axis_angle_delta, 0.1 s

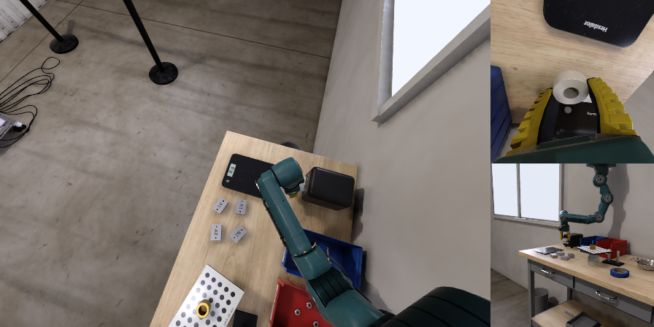R 98 -278 96, -22 -13 -97, 49 -87 0, 46. Base. Camera 216 -54 818, 10 -35 -93, -96 -29 0

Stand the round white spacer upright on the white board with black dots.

position: 1.0 0.5 0.1; rotation: 0.00 0.00 1.00 2.0; gripper: 4.0
